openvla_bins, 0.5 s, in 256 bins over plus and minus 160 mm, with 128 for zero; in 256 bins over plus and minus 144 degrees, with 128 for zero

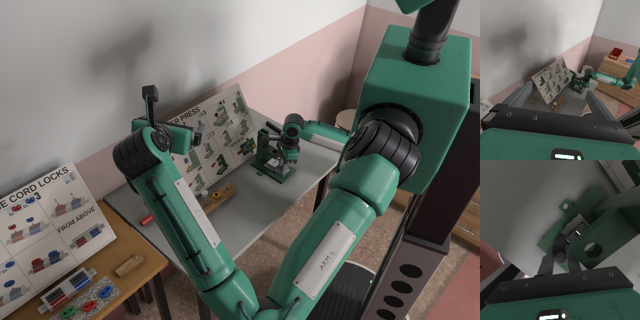R 168 33 1506, -12 75 65, -23 -66 72, 24. L -140 -79 840, 13 -32 94, 98 20 -7, 110. Base. Camera 1081, 1 -74 -68

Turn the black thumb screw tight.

128 128 128 128 128 128 87 128 128 128 128 128 128 255 128 128 128
